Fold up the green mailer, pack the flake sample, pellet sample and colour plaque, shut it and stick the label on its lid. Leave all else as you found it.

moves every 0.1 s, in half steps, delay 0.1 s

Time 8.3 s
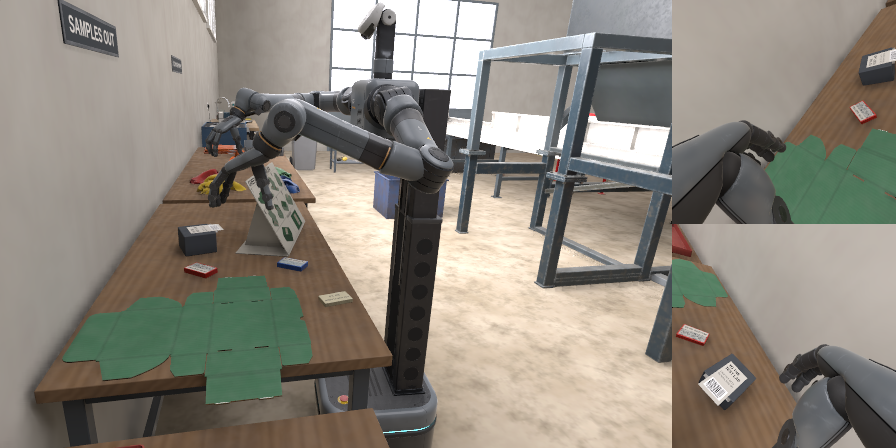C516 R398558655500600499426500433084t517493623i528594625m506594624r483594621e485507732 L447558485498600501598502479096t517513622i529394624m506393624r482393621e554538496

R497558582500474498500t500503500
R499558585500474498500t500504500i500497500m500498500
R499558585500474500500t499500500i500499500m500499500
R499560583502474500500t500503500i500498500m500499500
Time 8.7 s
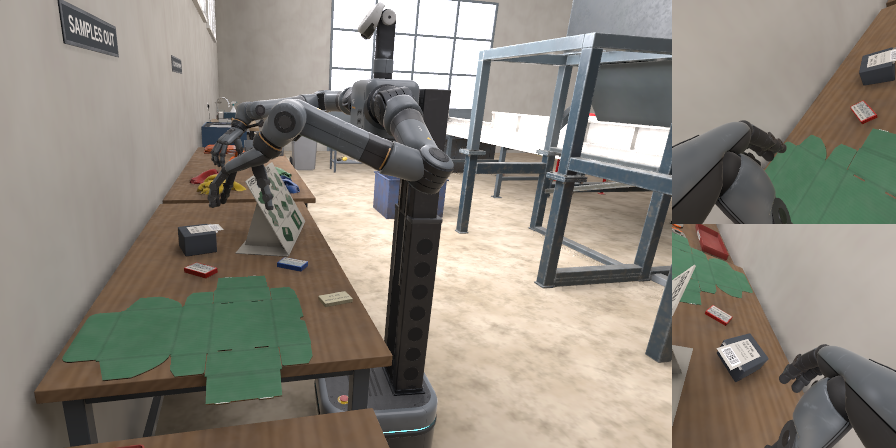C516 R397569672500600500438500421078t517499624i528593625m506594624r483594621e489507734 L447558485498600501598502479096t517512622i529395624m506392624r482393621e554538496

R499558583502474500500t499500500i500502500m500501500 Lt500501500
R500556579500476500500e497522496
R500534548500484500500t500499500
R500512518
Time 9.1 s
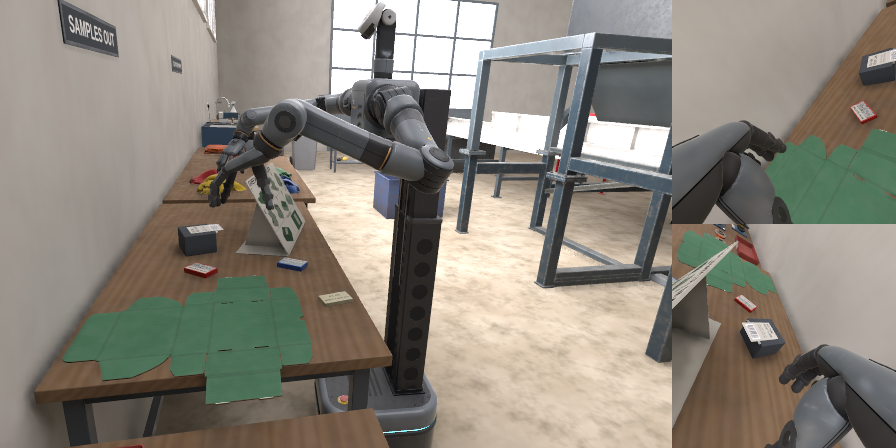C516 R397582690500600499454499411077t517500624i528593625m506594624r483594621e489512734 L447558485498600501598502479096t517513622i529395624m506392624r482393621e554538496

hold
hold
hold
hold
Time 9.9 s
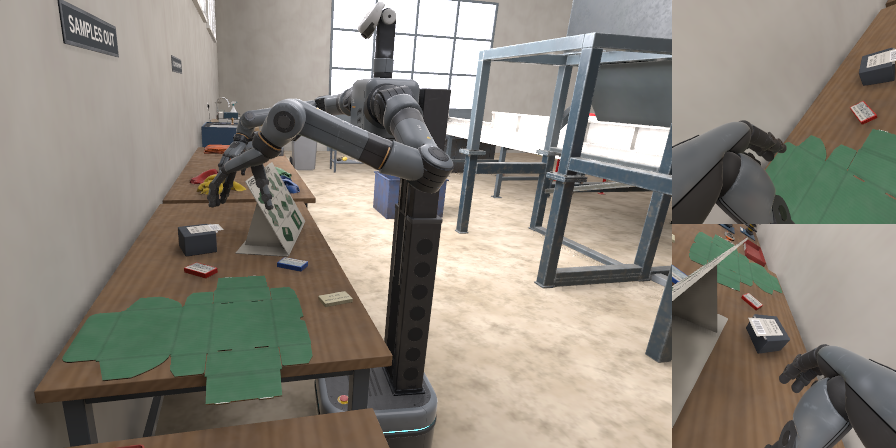C516 R398584694500600500456500410077t517500624i528594625m506594624r483594621e491513734 L445558487498600501597502478096t517513622i529395624m506392624r482393621e552538496

R502500504 L500500504 B500500463
L498500504 B500500455
L498500504498502500500 B500500448
B500500442
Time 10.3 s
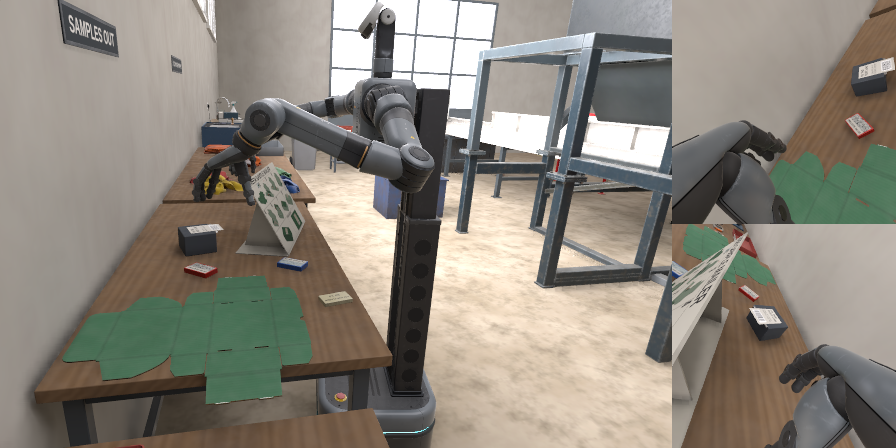C516 R407584709500600500447500415077t517500624i528594625m506594624r483594621e502512739 L433558498498600501595502468096t517513622i529395624m506392624r482393621e540538496

R502500500 L500498500500500500500 B500500435
L500498500 B500500429
B500500426
R500500502 B500500422
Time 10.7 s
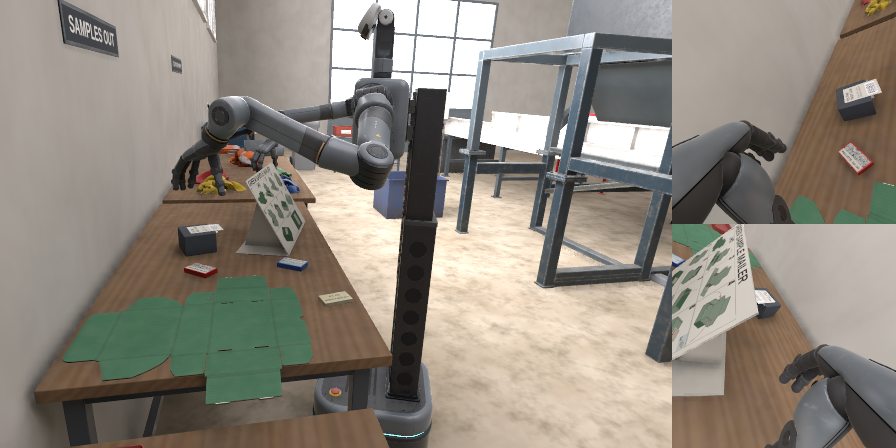C516 R428584735500600500431500427077t517500624i528594625m506594624r483594621e527512746 L411558523498600501587502450096t517513622i529395624m506392624r482393621e517538500

L500500502 B500500420
B500500419
B500500420
B500500422
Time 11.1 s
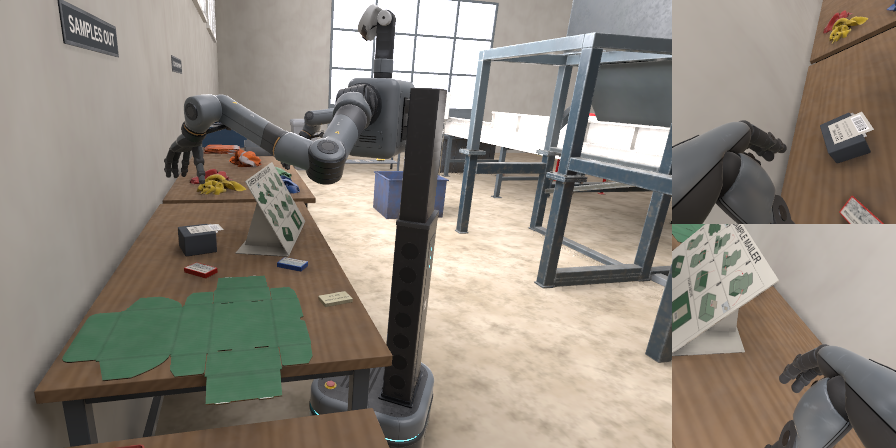C516 R464584763500600500414500449077t517500624i528594625m506594624r483594621e567512747 L391558564499600501570502428096t517513622i529395624m506392624r482393621e483538515

B500500424
B500500427
B500500432
B500500438
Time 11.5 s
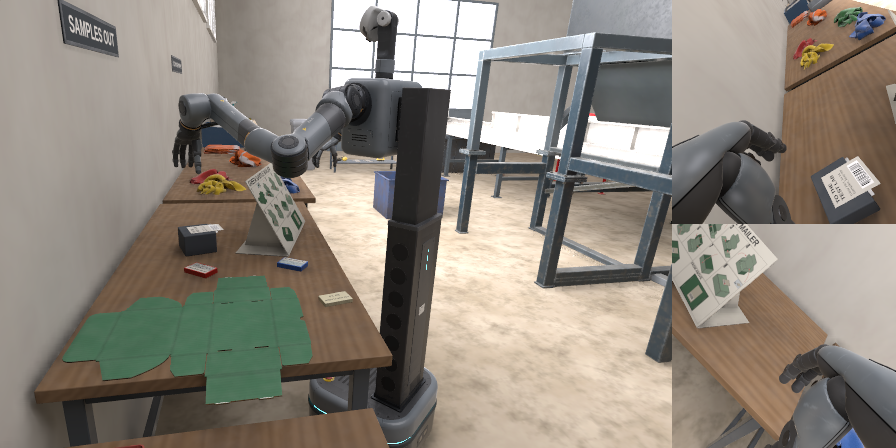C516 R500584779500600500405500470077t517500624i528594625m506594624r483594621e596512739 L383558602499600501551502414096t517513622i529395624m506392624r482393621e462538533

L500500497 B500500445
B500500452
L500500497 B500500460
R499500499 B500500468
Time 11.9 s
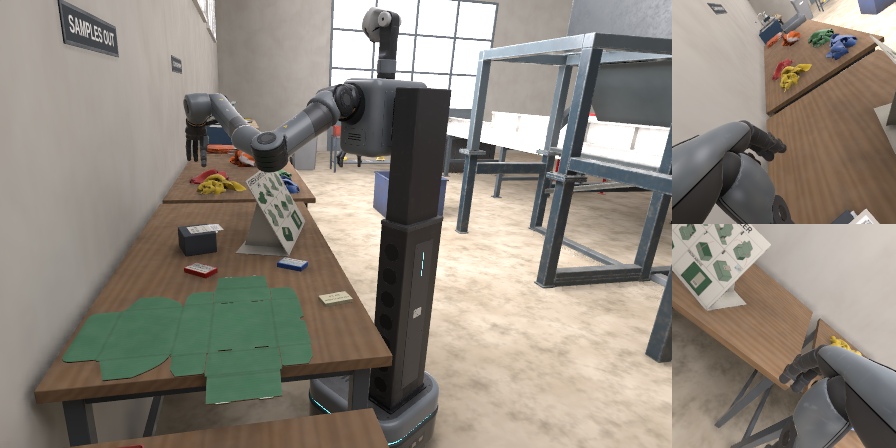C516 R525584784500600500401500484077t517500624i528594625m506594624r483594621e610512733 L383558626499600501538502408096t517513622i529395624m506392624r482393621e453538544

L500500497 B500500477
R496500499 B500500486
R496498499 L498500496
B495500501
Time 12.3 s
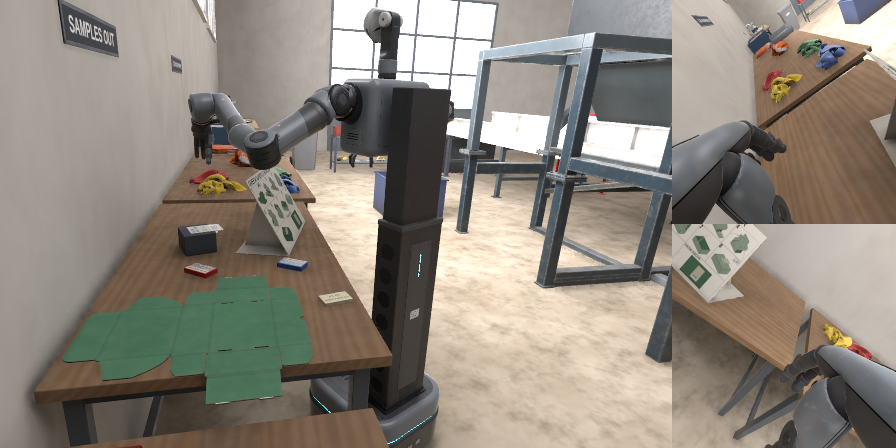C516 R538584786500600500400500492077t517500624i528594625m506594624r483594621e619513728 L384558639499600502531502405096t517513622i529395624m506392624r482393621e448538552

B486500503
B477500503
R506496492502500501500 B469500504
B462500505
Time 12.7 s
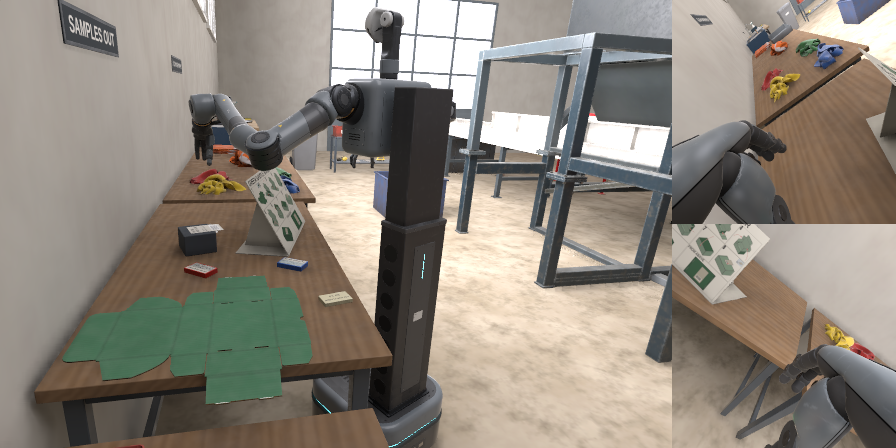C516 R540584781500600499400500491077t517500624i528594625m506594624r483594621e624513721 L388558633500600501531501405096t517513622i529395624m506392624r482393621e454538544

B454500506
B448500506
R501498498 B442499507
B438499508
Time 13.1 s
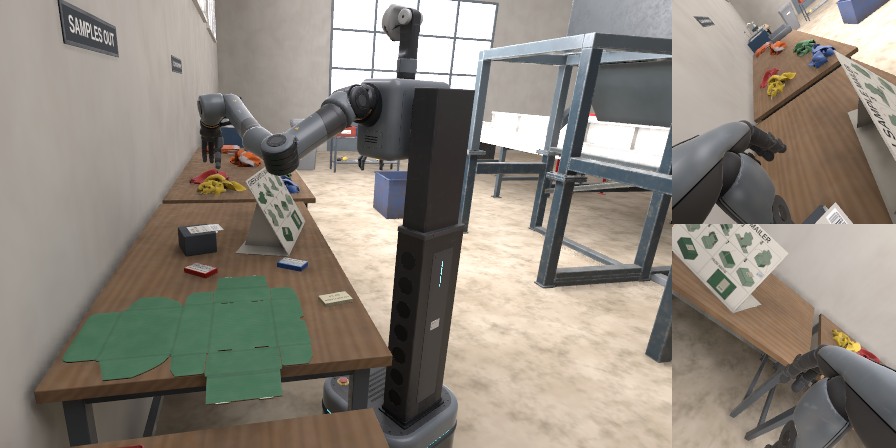C516 R551584763500600500401500490077t517500624i528594625m506594624r483594621e636513705 L401558613499600501533502406096t517513622i529395624m506392624r482393621e469538524

R503496497 B435499507
B432500505
B432500506
B432500508
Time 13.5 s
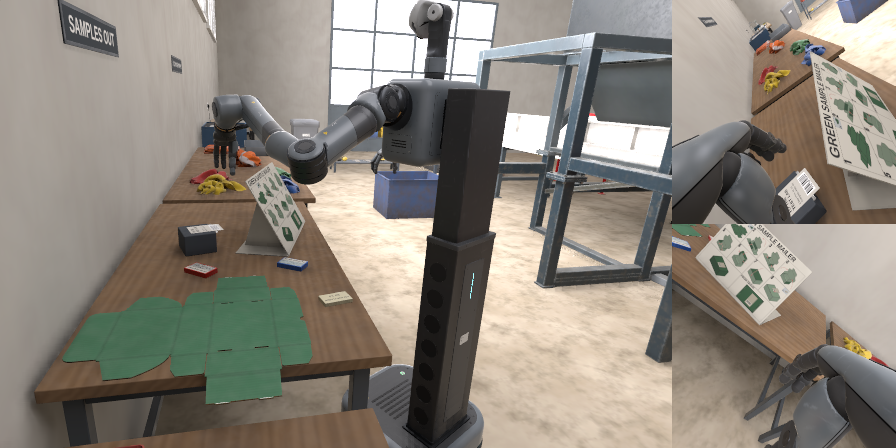C516 R567584740500600500401500487077t517500624i528594625m506594624r483594621e653513683 L420558586499600502535502406096t517513622i529395624m506392624r482393621e490538499

B434499509
B436499508
B440499506
B444500504
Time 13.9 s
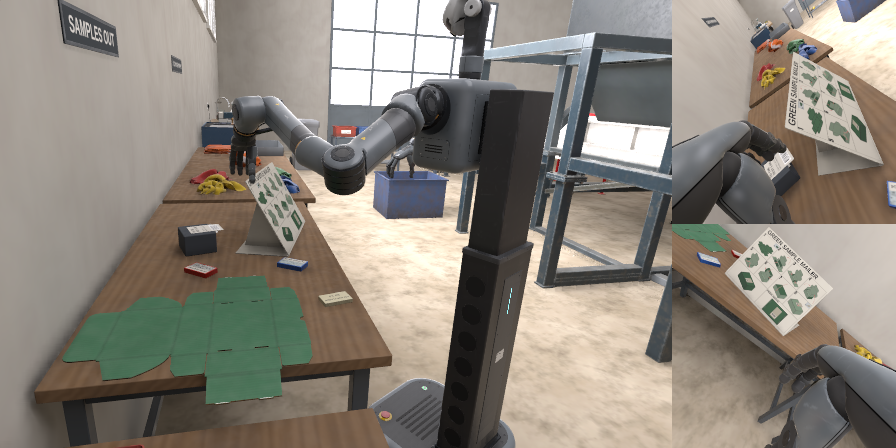C516 R581584718500600500401500485077t517500624i528594625m506594624r483594621e669513664 L439558560499600502538502407096t517513622i529395624m506392624r482393621e511538475

B450500504
B457500505
B465500505
B472500504
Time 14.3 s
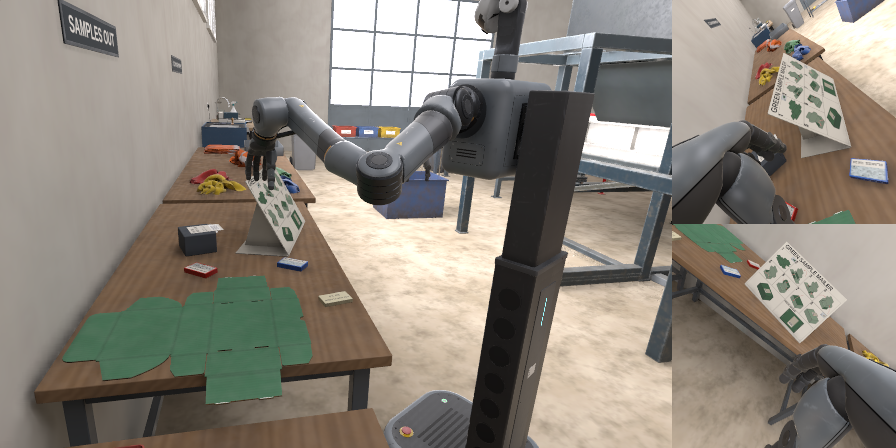C516 R593584703500600500401500484077t517500624i528594625m506594624r483594621e679513652 L452557544499600502539502408096t517513622i529395624m506392624r482393621e522538463

B481500502
B489500501
B496500502
B500500508
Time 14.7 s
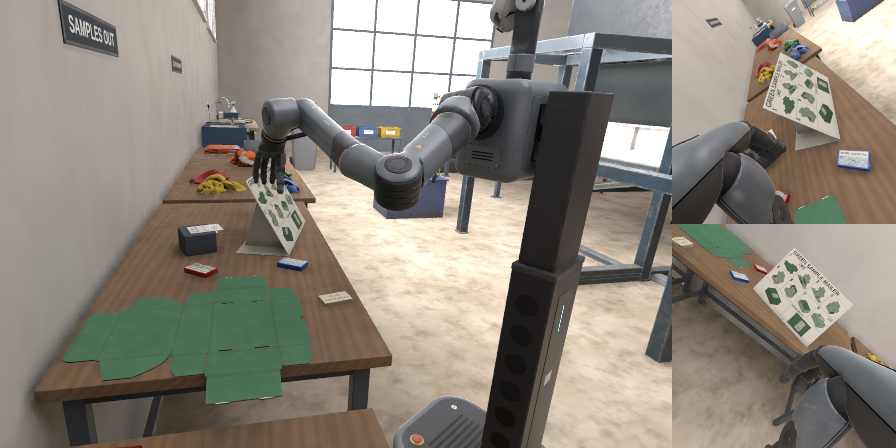C516 R598584696500600500401500483077t517500624i528594625m506594624r483594621e684513646 L458558535499600502539502408096t517513622i529395624m506392624r482393621e529538455

B502500517
B502500528
R497498497 L499500496 B501500537
L500500494 B501500545
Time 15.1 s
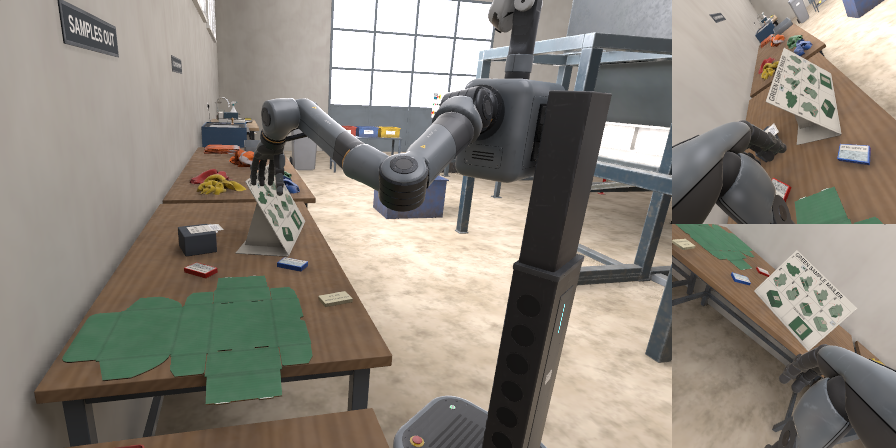C516 R587584695500600500403500477077t517500624i528594625m506594624r483594621e675513651 L457558527499600501545502411096t517513622i529395624m506392624r482393621e535538448

B502500552
R499500498 B502500558
L500500500 B502500563
B502500569
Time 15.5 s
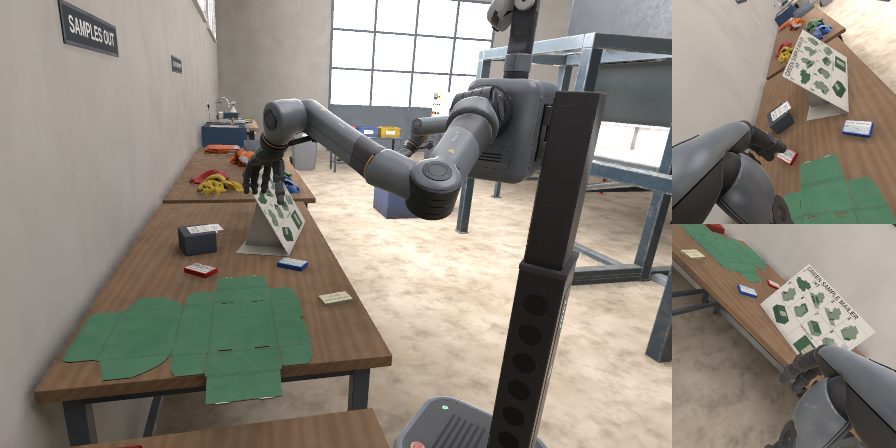C516 R564584688500600500407500464077t517500624i528594625m506594624r483594621e659513656 L459558503499600501557502418096t517513622i529395624m506392624r482393621e545538438

R499498498 L501500497 B503500574
B503500578
B503500580
L500500500500498500500 B503500580
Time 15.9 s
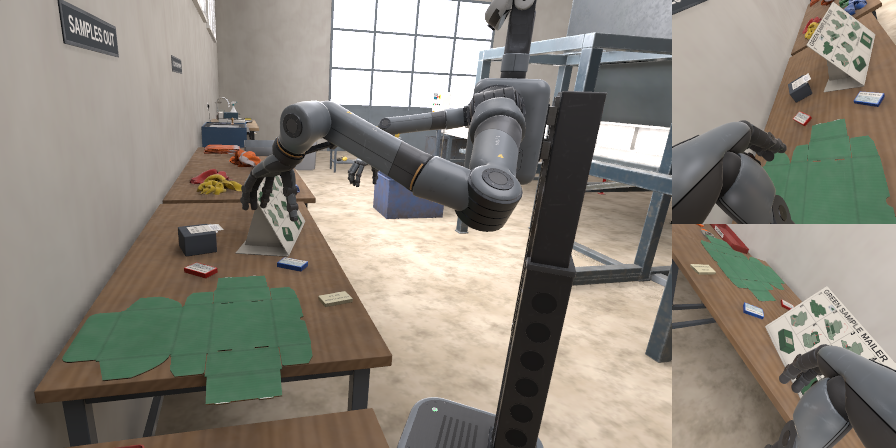C516 R524584669500600500419500441077t517500624i528594625m506594624r483594621e620513662 L470558463499600501576502435096t517513622i529395624m506392624r482393621e573538421

L502500499 B503500581
B503500580
B503500577
B503500574
